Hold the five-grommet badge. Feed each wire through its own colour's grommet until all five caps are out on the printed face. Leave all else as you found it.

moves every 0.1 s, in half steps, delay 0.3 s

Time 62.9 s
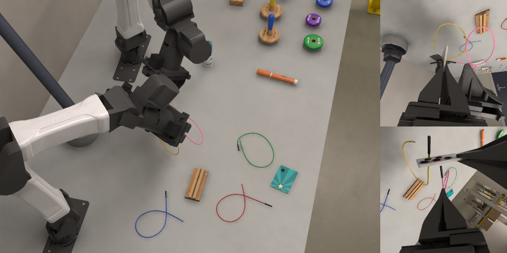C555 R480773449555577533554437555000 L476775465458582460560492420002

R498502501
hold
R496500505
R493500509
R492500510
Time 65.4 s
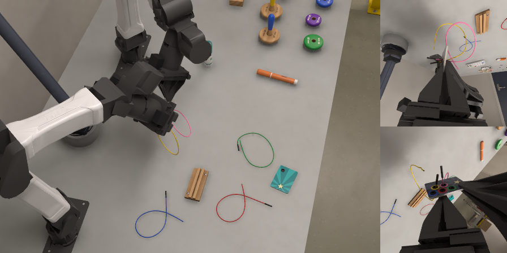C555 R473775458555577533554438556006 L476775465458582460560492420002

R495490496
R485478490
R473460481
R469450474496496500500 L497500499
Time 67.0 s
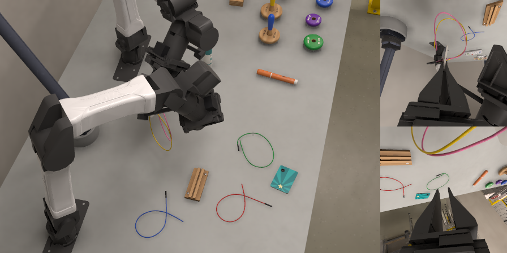C555 R493781451543584532494467594018 L473774468450566444569491429002

R567574528478448494500
R549576520484460496500
R524564509 L501498497498500501500
R509546504496490500500
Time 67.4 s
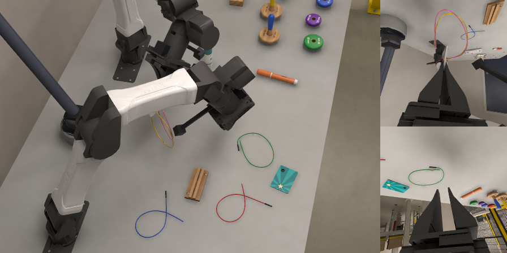C555 R512793459536587533449489585018 L473774468450564442571491430002

R502526503
hold
hold
hold
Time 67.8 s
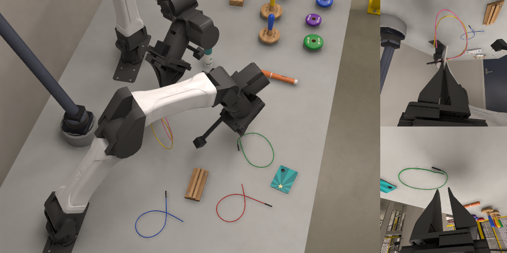C555 R519805461532589532435496576018 L473774468450564442571492430002

hold
hold
R503514510
R507526517501498502500
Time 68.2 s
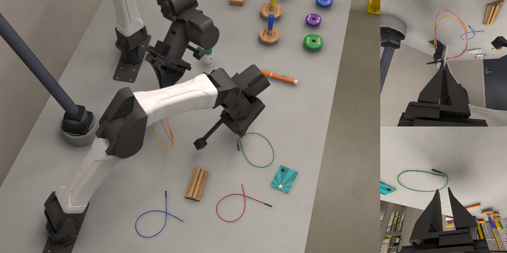C555 R519806461532589532435496576018 L473774468450564442571492430002

R511536523
R512538525
R509538520
R506534510
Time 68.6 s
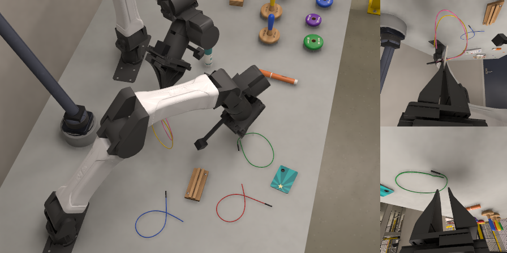C555 R519808463531589532434496575018 L473774468450564442571492430002

R502530503
R498528501
R497522502
R498522501499500503500
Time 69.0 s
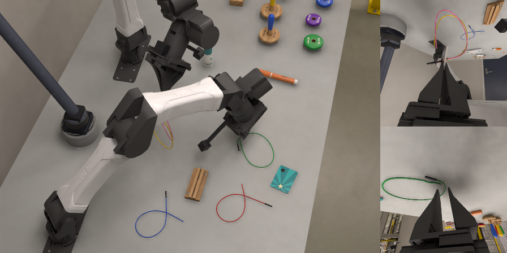C555 R521815466531589533434495575018 L473774468450564442571492430002

hold
hold
R498518501499500503497
R497516499 L499498498
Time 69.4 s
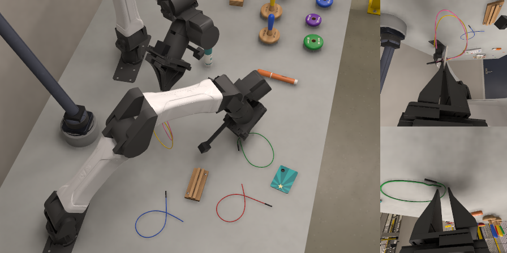C555 R521816466532589533434496575018 L473774468450564442571492430002

hold
R497518499
hold
R497518499498500501497
hold
R498518497499500503497
hold
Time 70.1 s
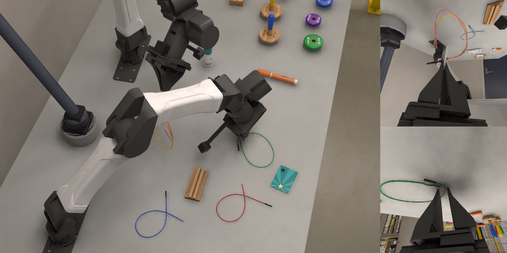C555 R521816466531589533434495575016 L473774468450564442571491430002

R497518499498500501497
hold
R498518497498500504497
R498518497498500504500
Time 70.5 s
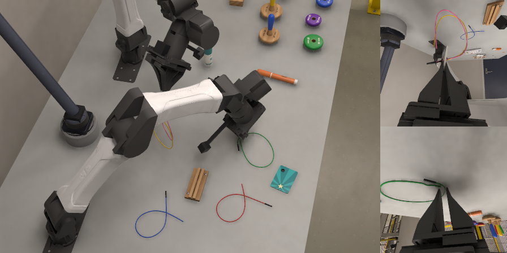C555 R521816466531589534434495575012 L473774468450564442571492430002

R496518498498500504497
R498518497
hold
hold
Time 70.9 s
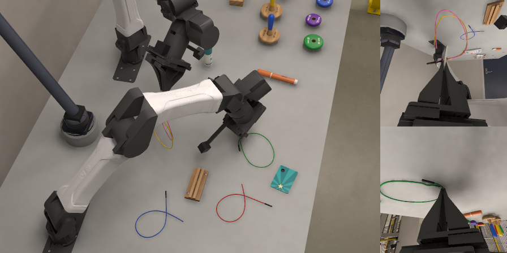C555 R521816466531589534434495575001 L473774468450564442571492430002

hold
hold
hold
hold
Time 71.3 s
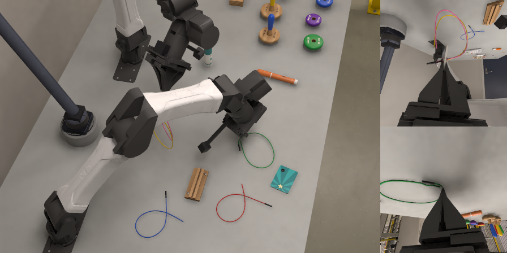C555 R521816466531589534434495575000 L473774468450564442571492430002

hold
R499502498498500501500
R501484497500500500500
R502456496
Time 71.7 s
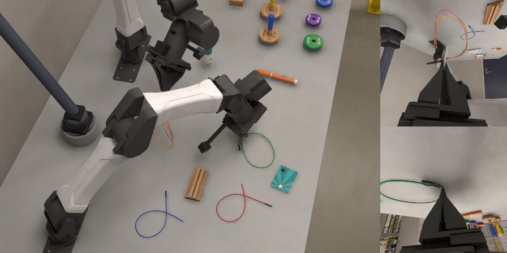C555 R521816466531589534434495575000 L473774468450564442571492430002

R500428496500502500500
R494412490507514505500
R485410483515528510500
R476426475523544516500
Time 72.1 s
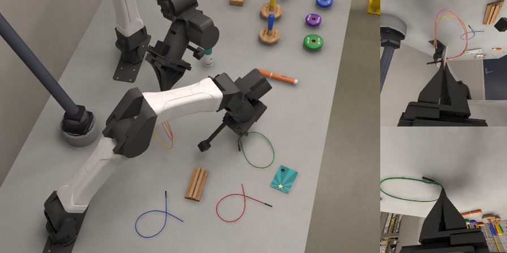C555 R521813466531589534434495575000 L473774468450564442571492430002

R469448467529554522500
R467460464532560527500
R469462463534562526500
R469460463536562525500
